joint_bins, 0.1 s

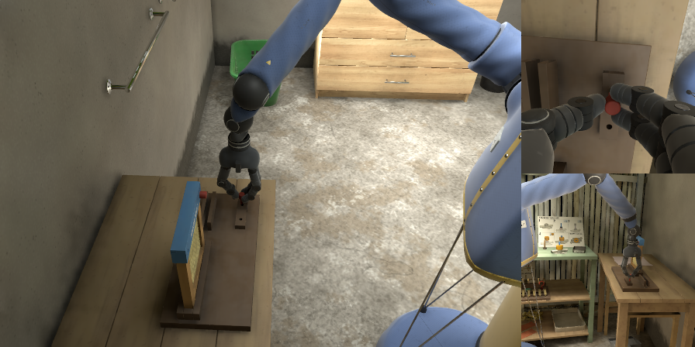R joints 115 7 -126 94 -55 22 -21, 786 63 90, 1 1 -100, -96 -28 -1, 4, tips 0 -14 176, 15 11 178, -15 15 178. Torso joints 611. Base. Camera 417 983 1023, 24 -72 -65, -95 -32 0

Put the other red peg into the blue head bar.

132 129 130 136 134 118 120 0 128 128 128 128 128 128 128 128 128 128 128 128 128
